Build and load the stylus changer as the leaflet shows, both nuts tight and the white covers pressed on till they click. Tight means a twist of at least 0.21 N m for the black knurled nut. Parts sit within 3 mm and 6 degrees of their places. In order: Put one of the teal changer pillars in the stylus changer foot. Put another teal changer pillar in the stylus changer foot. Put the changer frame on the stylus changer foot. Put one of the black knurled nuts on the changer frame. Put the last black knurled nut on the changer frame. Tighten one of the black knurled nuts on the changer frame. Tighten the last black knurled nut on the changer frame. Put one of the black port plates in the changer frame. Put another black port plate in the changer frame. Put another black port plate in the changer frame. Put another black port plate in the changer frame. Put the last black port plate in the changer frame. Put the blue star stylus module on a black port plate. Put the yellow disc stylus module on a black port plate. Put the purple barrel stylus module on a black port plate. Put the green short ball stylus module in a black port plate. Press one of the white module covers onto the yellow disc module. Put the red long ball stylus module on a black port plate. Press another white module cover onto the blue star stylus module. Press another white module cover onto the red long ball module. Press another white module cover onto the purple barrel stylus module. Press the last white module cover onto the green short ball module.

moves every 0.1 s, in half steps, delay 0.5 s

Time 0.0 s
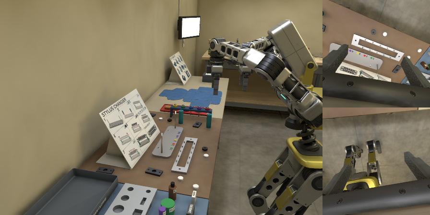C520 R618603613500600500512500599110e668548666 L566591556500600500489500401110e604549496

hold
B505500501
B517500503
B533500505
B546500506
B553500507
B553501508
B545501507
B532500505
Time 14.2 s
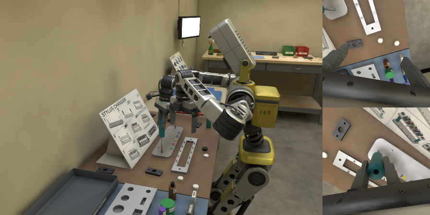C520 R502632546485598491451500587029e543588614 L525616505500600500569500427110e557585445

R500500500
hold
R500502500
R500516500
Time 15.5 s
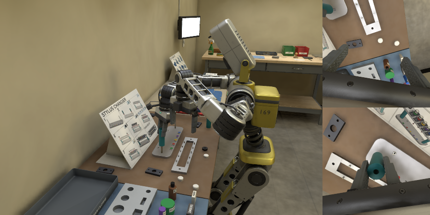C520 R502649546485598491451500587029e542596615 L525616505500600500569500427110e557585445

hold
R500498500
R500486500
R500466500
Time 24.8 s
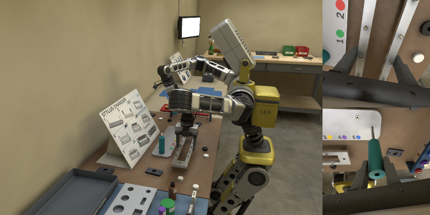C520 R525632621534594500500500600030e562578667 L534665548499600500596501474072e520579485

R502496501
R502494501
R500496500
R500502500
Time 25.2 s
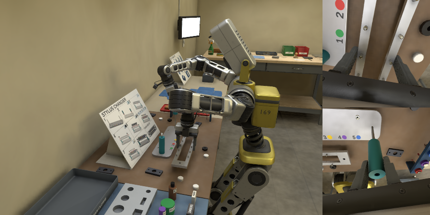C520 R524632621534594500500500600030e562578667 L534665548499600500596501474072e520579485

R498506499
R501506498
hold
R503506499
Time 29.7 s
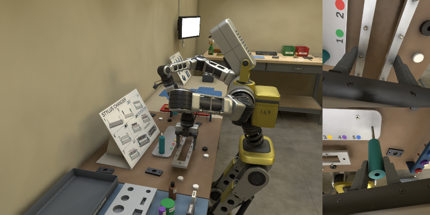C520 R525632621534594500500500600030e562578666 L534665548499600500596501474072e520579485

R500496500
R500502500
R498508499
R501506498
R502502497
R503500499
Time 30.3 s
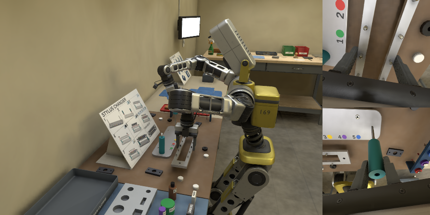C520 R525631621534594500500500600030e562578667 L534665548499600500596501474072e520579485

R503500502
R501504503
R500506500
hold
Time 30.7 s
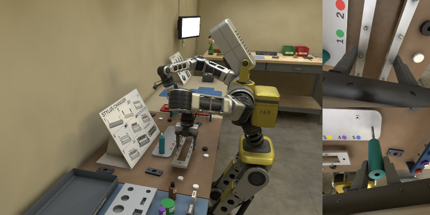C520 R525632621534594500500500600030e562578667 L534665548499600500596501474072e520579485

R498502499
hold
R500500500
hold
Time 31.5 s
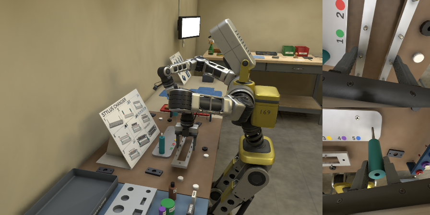C520 R525633621534594500500500600030e562579667 L534665548499600500596501474072e520579485

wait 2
R500516500
R500534500
R500556500e496522502
R503568499e495524501
R503572499e493530500
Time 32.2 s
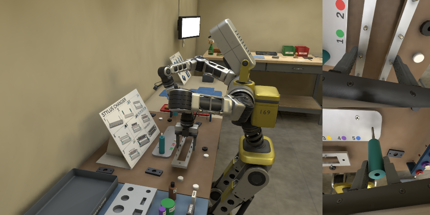C520 R525633621534594500500500600030e562579667 L534665548499600500596501474072e520579485

R501566498e492528498
R503550499
R503532499500500500512
R503514499
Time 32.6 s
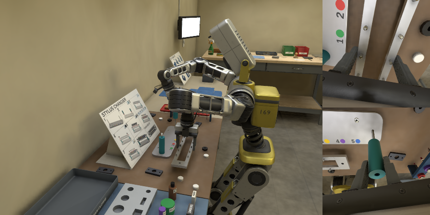C520 R525642621534594500500500600030e561583667 L534665548499600500596501474072e520579485

hold
hold
R500496500
R500482500
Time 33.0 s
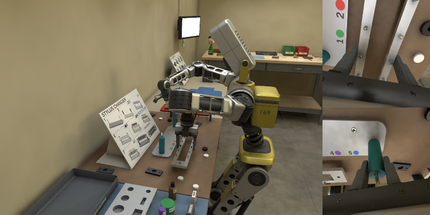C520 R525655621534594500500500600030e560588667 L534665548499600500596501474072e520579485

R500462500 L500496500
R500432500 L499484502
R499410506499498502500 L497468505
R492424533499486509500 L490448520
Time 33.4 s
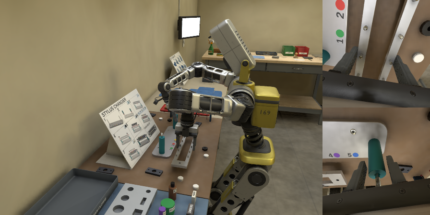C520 R525656621534594500500500600042e560588667 L534665548499600500596501474072e520579485

R484458561500474516504 L480434537
R480498584498470520500e542494539 L471426552e501460533
R477528591495468520500 L466426559e499462539
R479554588495466520500 L464432563e498470546
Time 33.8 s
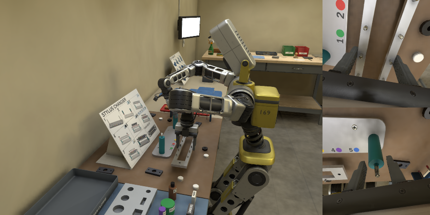C520 R525645621534594500500500600042e561583668 L533663548499600500596501474072e521577484

R481570577494468522500 L461438565e496476549
R481578570494468522500 L457448570e494482557
R483576562493470519500 L456458576e492490568
R488562542494478513500 L455472578e491498572
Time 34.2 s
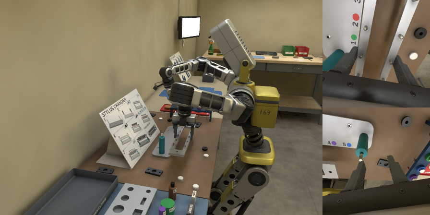C520 R521639635522598504482500598046e570581676 L529650557500600500596500474072e521570491

R493544519497486510500 L456480572501500498500e493502569
R497524505 L473498544
L489516519502500501500
hold
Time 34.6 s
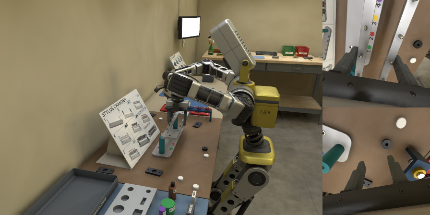C520 R517654651506600502459501591046e579590683 L520638571500600500596500474072e520566503

L500504500
hold
hold
R500520500 L501508498
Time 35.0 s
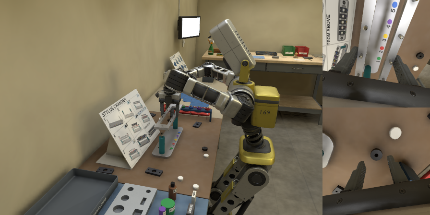C520 R516662656500600500451500587046e580593685 L513636584501600500596499474072e518568513

R500540500 L501518498
R500548500 L501522498
R500544500 L500520500
R501530498 L498516499
R500516500 L495510497
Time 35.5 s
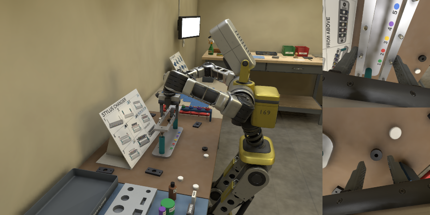C520 R516662655500600500451500587046e580593685 L513637584500600500596500474072e518568514

hold
L497498498499500502500
R500500500500500500460
R500500500500500500460
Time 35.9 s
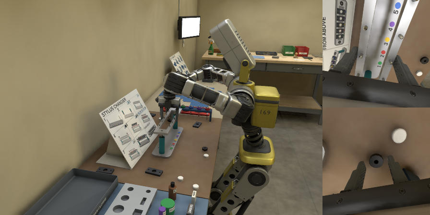C520 R516672655500600500451500587046e579597684 L513643584500600500596500473072e517571514

R500500500500500500469
hold
R500496500
R500484500
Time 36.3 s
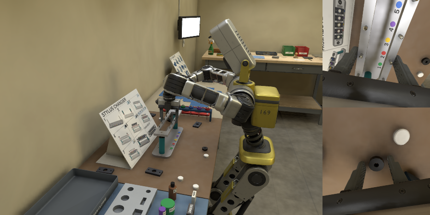C520 R516673655500600500451500587045e579598684 L513644584500600500596500474072e517571514

R498470499
R498462499
R500464500
R500478500
hold
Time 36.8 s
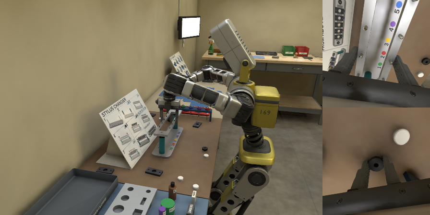C520 R516672655500600500451500587029e579597684 L513644584500600500596500474072e517571514

hold
hold
hold
hold
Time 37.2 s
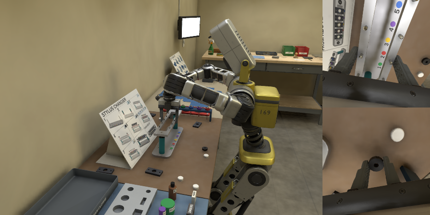C520 R516665655500600500451500587029e580595685 L513644584500600500596500474072e517571514

R498500499
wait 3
L500502500
L502508501
L502514501
L502516501
L501512498
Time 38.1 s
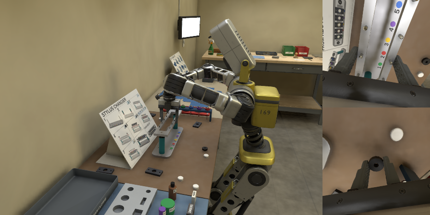C520 R516665655500600500451500587029e580595685 L513644584500600500596500474072e517571514

hold
L500500500
hold
L500502500500500500513
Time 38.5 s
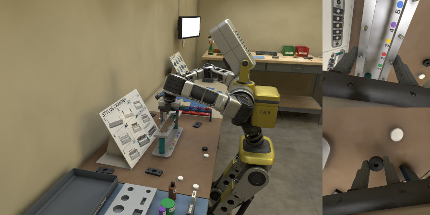C520 R516665655500600500451500587029e580595685 L513647584500600500596500474072e516572515

hold
hold
hold
R501496498
R500482496500494500500e498488499
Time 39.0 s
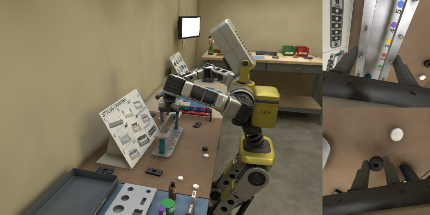C520 R516665655500600500451500587029e580595685 L513647584499600500596500474085e516572515

R501466491500488500500e503478499 L500498500
R506452475500476500500 L500486500
R513446456500468500500 L503470499e506484494
R514438443500464500500 L514444492497500501500e511464490
R514442438500462500500 L529436483496500500461e516460486
R515444437500460500500 L554462469495500501500e517466480
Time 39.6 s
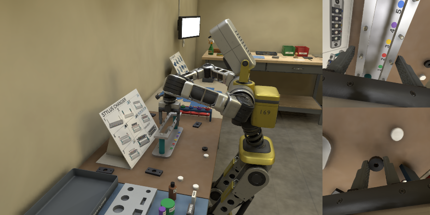C520 R516662655500600500448500586029e580592685 L513647584499600499596500474085e516572515

R515442437498462499500 L577494458493500503500
R515442437501462498500 L590516452492500502500
R515442437501462498500 L589524453493500500500
R514444438500462500500 L584536455493500500500
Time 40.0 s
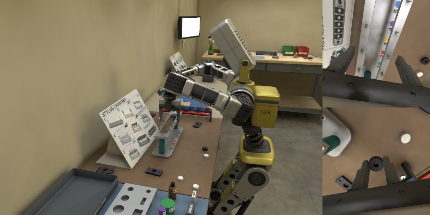C520 R518651645500600500430500571029e578587683 L515639583499600498596500474085e519567513

R514450443498466499500 L581546455492500502500e502492515
R509478461498476499500 L577554458490500501500e500496531
R503506483500486500500 L573560460493500500500e499504544
R500514496 L568562464493500500500
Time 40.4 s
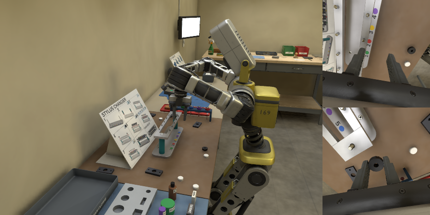C520 R521638631500600500412500548029e574581679 L531638574498600494596501474046e521562509

L563558466493500500500
L542548477
L521534489497500501500
L507518497
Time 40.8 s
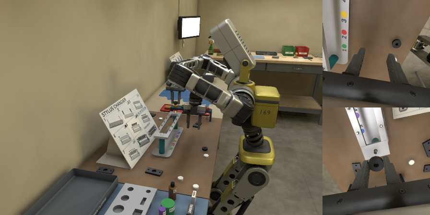C520 R524631621500600500404500528029e571578676 L548648564496599488596501474046e521562515

hold
hold
hold
R500506500 L500520500
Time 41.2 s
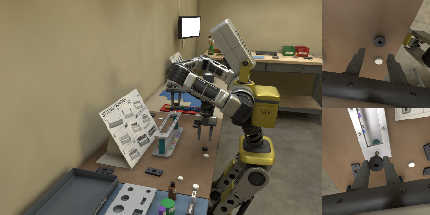C520 R524632621500600500404500527029e571579676 L559660558495599484596500474046e520566525

R499514502 L500540500
R499522502 L500548500
R500526500 L500544500
R500526500 L500532500
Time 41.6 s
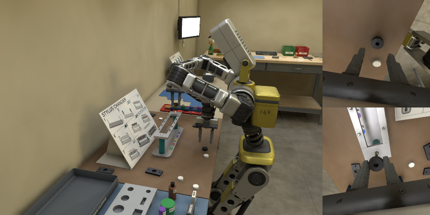C520 R524632621500600500404500527029e571579676 L560661558495598483596500474046e520566526

R500524500 L500516500500500500460
R500526500 L500504500500500500460
R502528501 L500500500501500498460
R500518500
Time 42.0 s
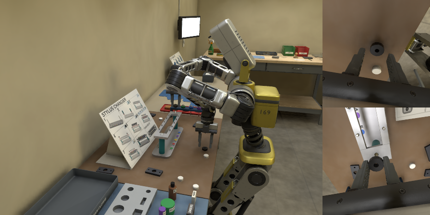C520 R523636621500600500404500527029e570581676 L560671558495598483596500474046e519572531

R500506500 L500500500
hold
hold
hold
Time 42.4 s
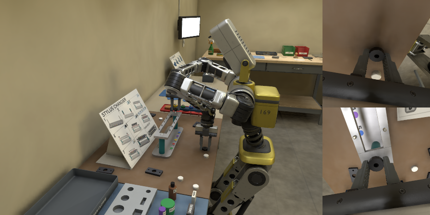C520 R524642621500600500404500527029e570584676 L560673558496598483596500474029e518574531

L500498500
L500484500
L496464500
L475442494
L452428490
L430430484
L414440480499500502500e515466402
